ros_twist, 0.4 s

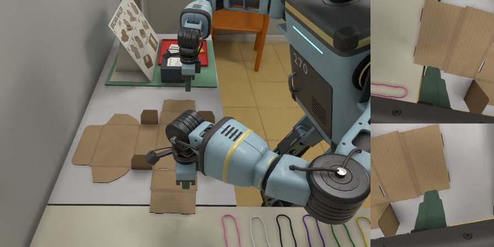R 449 -217 90, 1 2 -100, -20 -98 -2, 0. L 537 231 91, -1 -1 -100, -18 -98 1, 0. Base. Camera 623 680 733, -13 -73 -67, -98 17 1

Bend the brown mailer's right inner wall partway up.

right_twist: {linear: {x: 0.053, y: -0.128, z: -0.103}, angular: {x: -0.17, y: 0.03, z: 0.00}}
right_gripper: {position: 0.000}
left_twist: {linear: {x: 0.097, y: 0.102, z: -0.102}, angular: {x: 0.16, y: -0.03, z: 0.00}}
left_gripper: {position: 0.000}
cmd_vel: {linear: {x: 0.000, y: 0.000}, angular: {z: 0.000}}
